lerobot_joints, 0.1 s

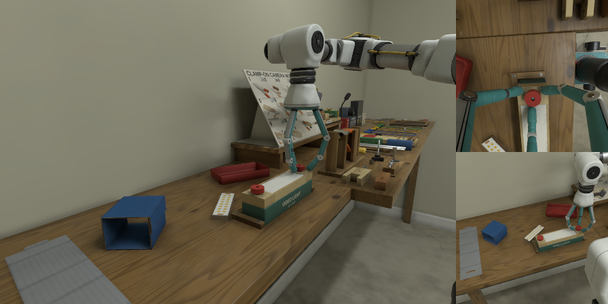R joints 109 36 -95 120 -79 87 115, 380 -47 72, 0 0 -100, -85 53 0, 35, tips 0 -23 199, 21 12 199, -20 12 199. Torso joints 291. Camera 90 526 256, 67 -71 -22, -73 -68 -3
{"j1.pos": 108.9, "j2.pos": 35.8, "j3.pos": -95.3, "j4.pos": 119.6, "j5.pos": -78.9, "j6.pos": 87.1, "j7.pos": 114.8, "grip.pos": 20, "thumb_x.pos": 0.0, "thumb_y.pos": -23.4, "thumb_z.pos": 199.0, "index_x.pos": 20.9, "index_y.pos": 12.2, "index_z.pos": 199.2, "middle_x.pos": -20.4, "middle_y.pos": 11.8, "middle_z.pos": 199.2, "t1.pos": 291.4}

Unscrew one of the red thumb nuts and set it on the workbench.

{"j1.pos": 110.9, "j2.pos": 35.6, "j3.pos": -97.7, "j4.pos": 119.7, "j5.pos": -78.1, "j6.pos": 85.3, "j7.pos": 151.1, "grip.pos": 15, "thumb_x.pos": 0.0, "thumb_y.pos": -19.8, "thumb_z.pos": 199.0, "index_x.pos": 17.1, "index_y.pos": 10.4, "index_z.pos": 199.2, "middle_x.pos": -16.7, "middle_y.pos": 10.0, "middle_z.pos": 199.2, "t1.pos": 292.5}
